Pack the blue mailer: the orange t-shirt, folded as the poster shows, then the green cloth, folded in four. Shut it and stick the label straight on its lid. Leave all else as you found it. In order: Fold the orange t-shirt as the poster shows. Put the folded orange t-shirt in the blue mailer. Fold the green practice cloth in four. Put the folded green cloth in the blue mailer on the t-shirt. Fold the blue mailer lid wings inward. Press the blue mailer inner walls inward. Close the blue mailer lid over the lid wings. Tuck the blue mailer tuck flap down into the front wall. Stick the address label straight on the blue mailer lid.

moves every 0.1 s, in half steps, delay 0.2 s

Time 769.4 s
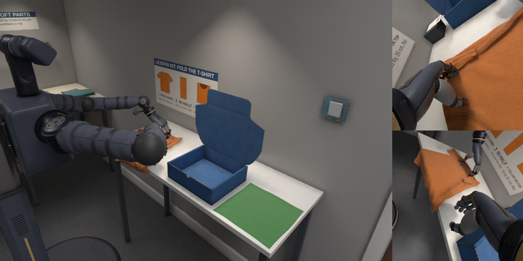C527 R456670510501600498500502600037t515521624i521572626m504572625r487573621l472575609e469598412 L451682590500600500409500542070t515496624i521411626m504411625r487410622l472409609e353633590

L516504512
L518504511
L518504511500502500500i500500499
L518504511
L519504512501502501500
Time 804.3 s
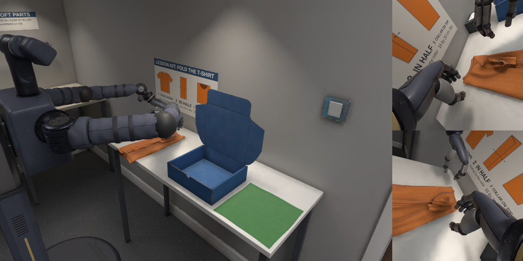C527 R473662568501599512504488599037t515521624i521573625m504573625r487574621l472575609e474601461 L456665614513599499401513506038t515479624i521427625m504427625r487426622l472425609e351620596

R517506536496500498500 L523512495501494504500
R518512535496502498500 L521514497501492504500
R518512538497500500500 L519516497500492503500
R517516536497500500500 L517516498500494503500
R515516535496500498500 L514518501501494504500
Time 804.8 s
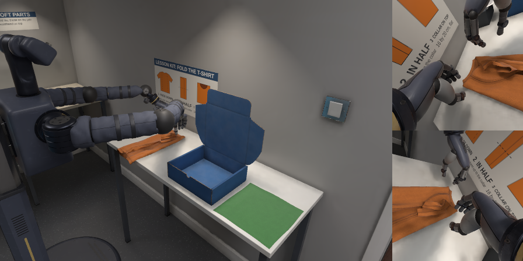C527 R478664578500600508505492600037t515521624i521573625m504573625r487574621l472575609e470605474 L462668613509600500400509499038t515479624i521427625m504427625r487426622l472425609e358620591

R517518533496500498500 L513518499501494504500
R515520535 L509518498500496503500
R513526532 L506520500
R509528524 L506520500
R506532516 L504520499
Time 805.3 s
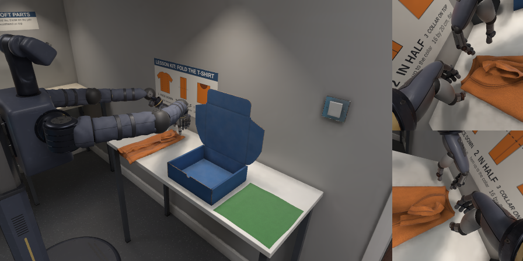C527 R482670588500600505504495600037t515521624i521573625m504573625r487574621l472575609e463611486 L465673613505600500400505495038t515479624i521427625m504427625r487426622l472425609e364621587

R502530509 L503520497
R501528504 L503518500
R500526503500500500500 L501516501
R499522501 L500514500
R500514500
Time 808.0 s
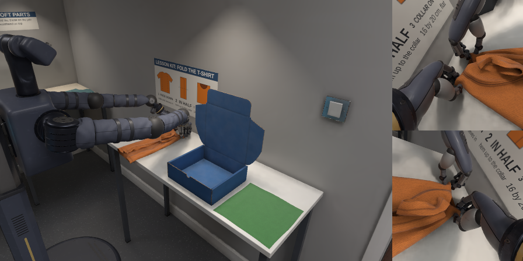C527 R483683592500600506504494600004t517544619i521561623m504564623r487564621l472566609e458620492 L466682613506600500400506495008t516461621i521439624m504437624r487438622l472436609e367625583

Rt499493503i500502501l500497500 Lr500503500l500503500
Rt499495502i500503501m500500501r500498500
R501512499t499495502 Lt499504501
Rt499493502m500501501r500501500l500501500 Lt499505502i500499501r500499500l500499500
Rt499491502i500503501m500502501r500504500l500504500 Lt499507502i500497501m500498501r500495500l500495500
Rt499490502m500503501r500506500l500506500 Lt499508502i500496501m500497501r500492500l500493500
Rt499490502 Lt499509501i500496500l500493500
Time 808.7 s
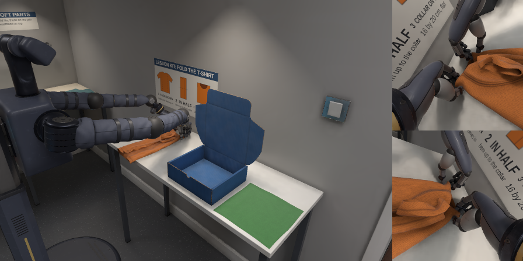C527 R483682592501600506505494600012t516537622i520564625m504563624r487562621l472564609e458620492 L466682613506600500400506495012t516464623i521438625m504437625r487440622l472438609e368625583

R503512497t499489502i501502500m500503501 Lt499510501i500496500m500497500
Rt499489502 Lt500510502m500497501
Rt499488502m500502501 Lt500510502m500497501
R501512499t499494503i500498501m500499501r500498500l500498500 Lt500505502i500502500m500501501r500502500l500502500
Rt500504500i499497500m500498500r500495500l500495500 Lt500496499i500504499m500502499r500505500l500505500
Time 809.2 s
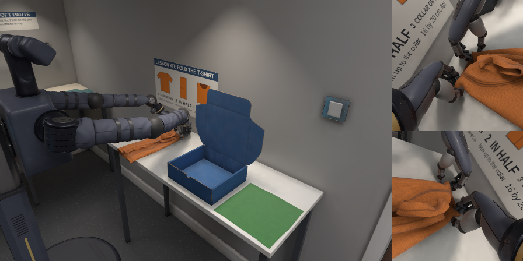C527 R483682592500600506505494600020t516532623i521566625m504566625r487567621l472568609e458620492 L466682613506600500400506495021t515469623i521433625m504434625r487433622l472431609e368625582

R502512496t501516495i499491497m500496498 L497512500t501487497i500508498m500504499
Rt502523491i499487495m500492497r500495500l501495500 Lt502481494i499510497m500506498r500504500l500504500
Rt502519493i500490497 Lt502481493i499510497
Rt502514494i500492497m500495499 Lt502482491i499511496m500506498r500503500l500502500
R501510499i500491498r500499500 Lt502487494i500510497l500502500
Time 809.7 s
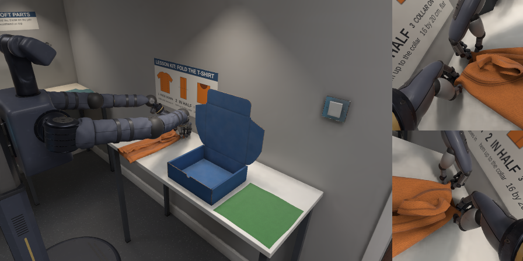C527 R483683592500600506504494600000t516544620i520559623m504560623r487560621l473562610e459620492 L466682612506600500400506495001t516456620i521441623m504439623r487439622l472437609e367625583

Rt501511496i500492498m500497500r500498500l500498500 Lt502490496i500509498m500503500l500502500
Rt501508497i500493498 L500510503t501492497i500508498r500502500l500502500
Rt500505499i500495499r500497500l500498500 L500512503t501495498i500507498l500502500
Ri499494499l500498500 Lt501493498r500502500l500502500
Rt500506498 Li500508498m500503500
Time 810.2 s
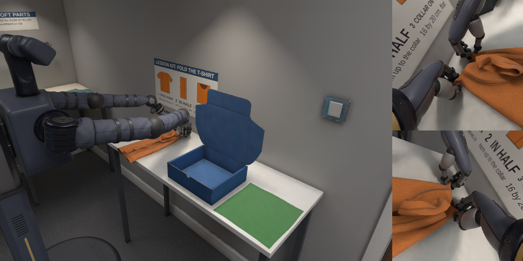C527 R483682592501600506504494600000t516544621i521559624m504559624r487557621l473559609e458620492 L466682612506600500400506495000t516456620i521441624m504441624r487442622l472440609e367625583

Rt501510496i499492497m500496499r500499500l500498500 Lt501488495i499510497m501504499
R501514499t502518491i500487495m500494498r500499500 L499512501t502480490i499515495m501507498r500501500l501501500
Rt503521490i500486495m501493498 Lt502479489i499516494r500502500l501502500
Rt503522489i500485494 Lt503478489
Rt503523488i499484494m501493498r500499500l500499500 L499512501t503478488i499517493m500508497l500502500
Rr500498500 Lt503477488r500501500
R500512500t503523487i498483493m500492497l500498500
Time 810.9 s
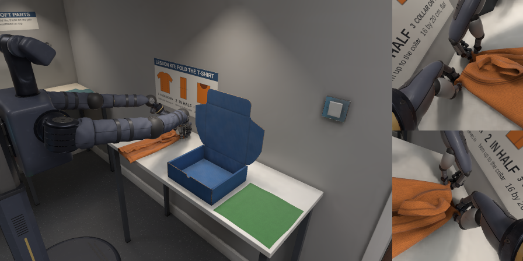C527 R483682592501600506505494600000t516545621i522558625m505557624r487555621l473557610e458620492 L466682613506600500400506495000t517455621i522441625m504442624r487445622l473443609e367625583

Rt503524487 Li497518493m500507497r500501500l500501500
R501514499i498482493r500499500 Lt502477488m500507497r500502500
Ri499482493 Ll500501500
R501514499 Li500519493
Rl500499500 Li500520492l500501500
Rt503524487r500499500 Lt503477487
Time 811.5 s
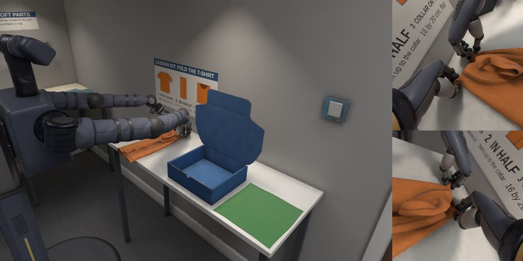C527 R483682592501600506505493600000t516546621i522558625m505556624r487553621l473555609e458620492 L466682612506600500400506495000t516454621i521441625m503445624r487447622l472445609e367625583

Rm500493497
hold
Rm500492497
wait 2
R500504497t503524487i498481492 L498502504
R500494497 L497492503500498500500
R499484499500500500500t503524487 L499482501
R497472497503500500500r500499500l500499500 L496472498501500499500
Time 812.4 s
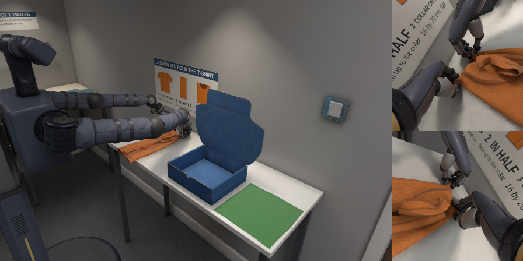C527 R483682591500600506504494600000t517546621i523558625m504555624r487552621l472554609e459619491 L466682613506600500400506494000t516453621i520440625m503446623r487447622l472446609e366625584

R497466494t503524487 L495466494500500497500
R495466494503500500500 L495466494500500497500
R492466494503500500500 L492466494500500497500
R492464491503500500500m501492496 L490466492500500497500
R489462488503500500500 L488462489500500497500
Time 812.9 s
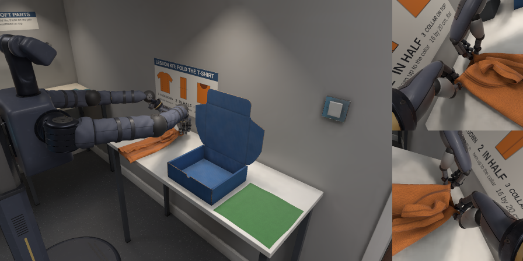C527 R482673590500600508504492600000t517547621i524558625m504555625r487551621l472553609e463614486 L465673612508600501401509494000t516453621i520440625m503446623r487447622l472446609e360622589

R487462485503500500500e517468474 L485460487500500497500
R485460484503500500500m500492496 L484460485500500497500
R481460482503500500500 L481460482500500497500
R478460479503500500500 L477460480499500496500e465480524
R476460476503500500500 L474460477
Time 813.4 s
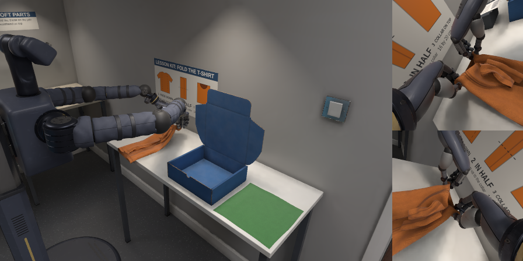C527 R478662586501599511504489599000t517547621i524558625m504555624r487551621l472553609e468607479 L461662608511599501401511494000t516453621i520440625m503446623r487447622l472446609e353619595

R473460473504500502500 L472462475500500497500
R472462472504500502500 L470464473499500496500
R469466469504500499500 L467464470499502496500
R465468467504500499500 L465466467500502497500
R462470464503500500500e507470464 L462470464500500497500
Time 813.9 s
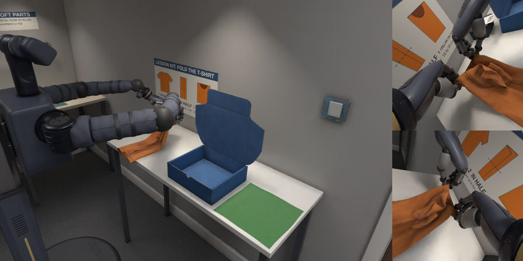C527 R471652579501599515505485599000t517547621i524558625m504555624r487551621l472553609e472599468 L453652601516599501401516494000t516453621i520440625m503446623r487447622l472446609e342615601

R461472463504500502500 L461474463499500496500
R459476461504500502500 L458478463499500496500
R459480461503500500500 L457480461500500497500e458490511
R460486458503500500500 L458484460500500497500e460488509
R457488458503500500500 L457490458499500496500
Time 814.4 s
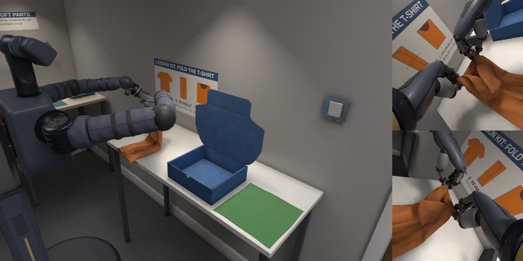C527 R460645569501598519505481598000t517547621i524558625m504555624r487551621l472553609e474593457 L442644590520598501402520494000t516453621i520440625m503446623r487447622l472446609e330613604

R457494458504500502500 L457496458499500496500
R457498458504500502500 L455498460500500497500
R457504458503500500500 L455502460500500497500
R458508460504500499500 L458508460499502496500
R459512461 L459512461499502496500
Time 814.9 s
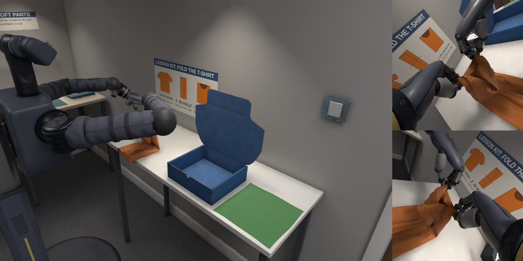C527 R448643557501597523505477597000t517547621i524558625m504555624r487551621l472553609e475594447 L429643579524597502403524494000t516453621i520440625m503446623r487447622l472446609e320613606

R461516463503500500500 L459516464500500497500
R462522464504500502500 L462520464500500497500
R466524466504498502500e500518479 L463524466500500497500
R469526469503498500500e501518483 L466526469500500497500e472514499
R469528472503500500500e501524486 L469528472500500497500e473516497
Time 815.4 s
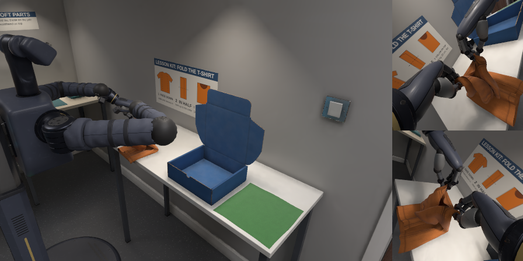C527 R437648547501596527505473596000t517547621i524558625m504555624r487551621l472553609e475599440 L419648569528596502404528494000t516453621i520440625m503446623r487447622l472446609e311618605

R473532473503500500500 L473532476500500497500e479518495
R474534475503500500500 L476536476500500497500
R478534479504500499500 L478534479499500496500
R481536482504500499500 L480534481
R482536484503500500500 L482536484500500497500
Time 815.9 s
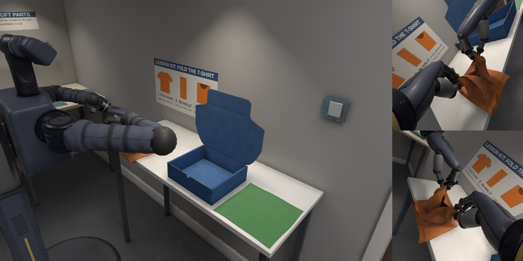C527 R430657540501595531505469595000t517547621i524558625m504555624r487551621l472553609e475607437 L411657562531595502405531494000t516453621i520440625m503446623r487447622l472446609e305624604

R487536485503500500500 L485538487500500497500
R489536488503500500500 L488536489500500497500
R491534490503500500500 L489534491500500497500
R492532491503500500500 L492534494500500497500
R495530494503500500500 L493530495500500497500
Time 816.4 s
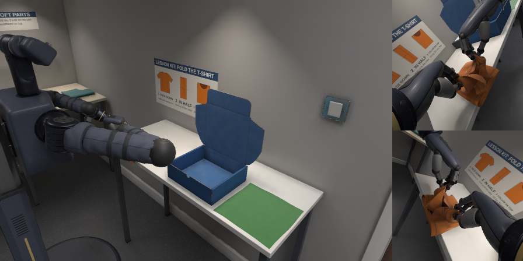C527 R426667537502594534505466594000t517547621i524558625m504555624r487551621l472553609e474617434 L408666558534594502406534494000t516453621i520440625m503446623r487447622l472446609e301631601

R497518497e497510500 L497518497
R499506499e500498503
L500500500
hold
hold
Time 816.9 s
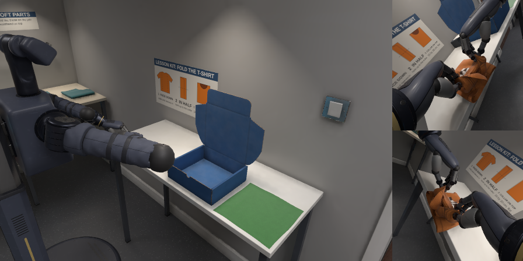C527 R425671536502594535505465594000t517547621i524558625m504555624r487551621l472553609e473619434 L407671557535594502406535494000t516453621i520440625m503445623r487447622l472446609e299633600

hold
R503490503 L503490503501500499500
R505480506503500500500 L505480506
R508474506 L507474507500500497500
R511472506503500500500 L508472509
R511468509503500500500 L511468512500500497500
R514466512504500499500 L512466513500500494500
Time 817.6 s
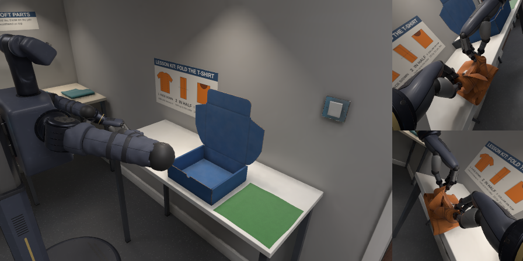C527 R427666537502593536505464593000t517547621i524558625m504555624r487551621l472553609e474616433 L408666559536593502407536494000t516453621i520440625m503445623r487447622l472446609e300631601

R516466515504500499500 L513466515e505478509
R516466515503500500500 L516466518500500497500e508476509
R519466515503500500500 L519466518500500497500e510480508
R522466518503500500500 L520466519500500497500e511482506
R523470520503502500500 L522468521500500497500e511482506
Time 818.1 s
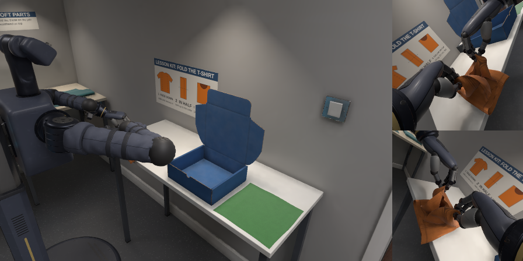C527 R431657541502592539504461592000t517547621i524558625m504555624r487551621l472553609e474611433 L412657563539592502408539495000t516453621i520440625m503445623r487447622l472446609e302625603

R522470521503500500500 L522470521500500497500
R522472521503500500500 L522474521500500497500
R522476521 L522476521500500497500
R522480521503500500500 L522480521
R522482518e503482506 L520482519500498497500
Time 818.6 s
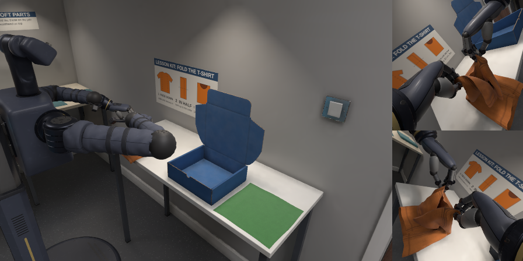C527 R437649547502591541505459591000t517547621i524558625m504555624r487551621l472553609e475606435 L418649569542591502409542495000t516453621i520440625m503445623r487447622l472446609e305621604

R519484515e501482507 L518484516e507496502
R515488513e501488507 L513486515e508490503
R507494507501500499500e500494506 L508492509
L503498503
R500498500
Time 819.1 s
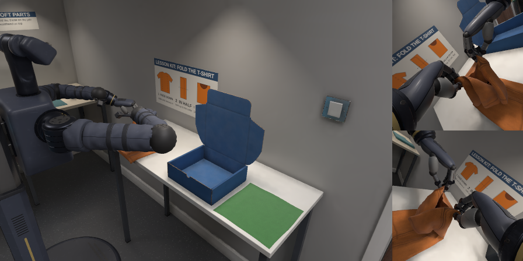C527 R442645551502591542505458590000t517547621i524558625m504555624r487551621l472553609e475602436 L423644573543590503410543494000t516453621i520440625m503445623r487447622l472446609e308619605

hold
hold
hold
hold
hold
hold
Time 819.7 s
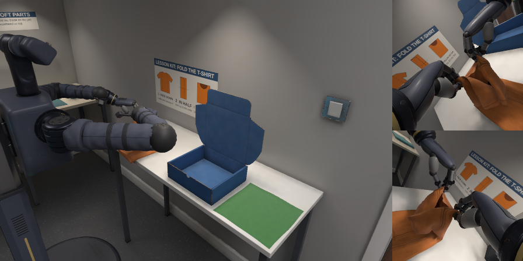C527 R442645551502590543504457590000t517547621i524558625m504555624r487551621l472553609e475602436 L423644573543590503410543494000t516453621i520440625m503445623r487447622l472446609e308619605

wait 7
R505504506 L505502506
R514506512 L512506513
R519510518 L517510519
R520512519 L520514519
R519516518 L519516518
R516518518 L515518516
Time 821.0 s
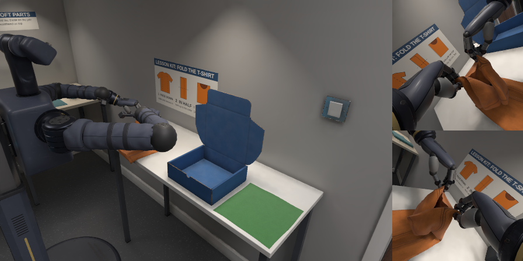C527 R446647555502590543504457590000t517547621i524558625m504555624r487551621l472553609e475603439 L427647577543590502410543494000t516453621i520440625m503445623r487447622l472446609e310619605

R511520512 L511520512
R508522506 L505522509
R503524503 L503524503
R500526500 L500528500
R499530499 L499530499
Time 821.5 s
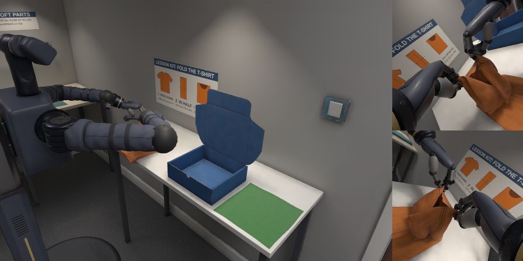C527 R449653558502590543504457590000t517547621i524558625m504555624r487551621l472553609e475606441 L430653580543590502410543494000t516453621i520440625m503445623r487447622l472446609e311622604

R499530499 L497530500
R497530500 L496530498
R497530500 L496528498
R499526499 L497524497
R499520499 L497520497
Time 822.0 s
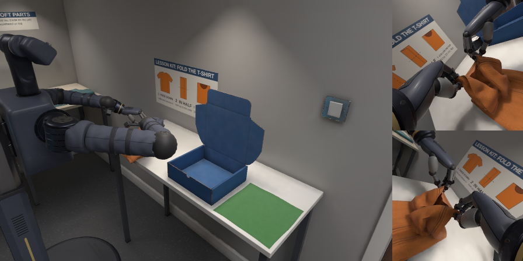C527 R448661558502590543504457590000t517547621i524558625m504555624r487551621l472553609e475613441 L429661580543590502410543494000t516453621i520440625m503445623r487447622l472446609e310627603

R499510499 L499512499
hold
hold
hold
R495500494 L496500496
R491500490 L489500491
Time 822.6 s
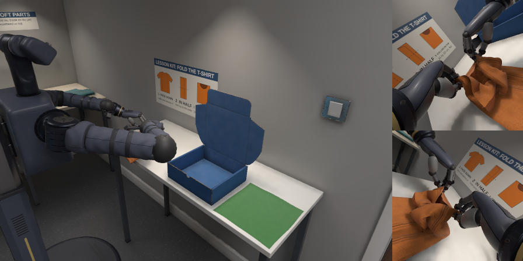C527 R448664558502590543504457590000t517547621i524558625m504555624r487551621l472553609e475615441 L429664579543590502410543494000t516453621i520440625m503445623r487447622l472446609e310629602

R488500487 L485498487
R485500484 L484498485
R484500482 L484500485
R483500481e501498486 L481500482
R483500481 L480500481
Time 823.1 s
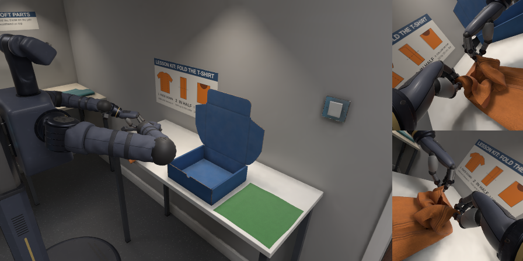C527 R444664554502590543504457590000t517547621i524558625m504555624r487551621l472553609e474617438 L425664576543590503410543494000t516453621i520440625m503445623r487447622l472446609e307630602

R480498481 L480500481
R478500479 L480500481500502500500
R480500478 L478500479e486496499
R480502478501500501500 L478502479
R478506479 L480504478500500497500
